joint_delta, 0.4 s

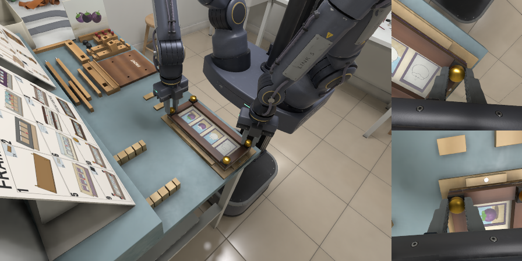R joints 4 43 21 117 -57 42 -25, 391 -119 60, 0 0 -100, -100 6 0, 23. L joints -22 32 -14 139 -46 17 85, 285 158 60, 1 0 -100, -51 86 0, 23. Torso joints 538. Base. Camera 742 345 634, -47 -44 -77, -74 67 7

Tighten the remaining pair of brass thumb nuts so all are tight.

R409484392498586451956490 L612492624501379549093490 B500500500
